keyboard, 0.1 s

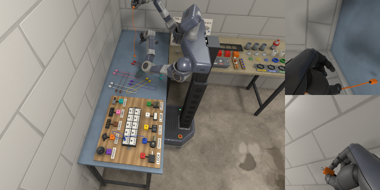R -71 711 1452, -31 30 -90, -92 -34 21, 3, tips 16 34 124, 16 59 126, 6 45 63, -10 43 56, -22 42 51. L -17 1047 1464, -60 78 16, -26 0 -97, 18, tips 15 -24 125, 16 -70 126, 6 -44 74, -10 -40 66, -22 -39 60. Base. Camera 1289, 0 79 61, 100 0 0

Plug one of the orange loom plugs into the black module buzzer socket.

R> x3
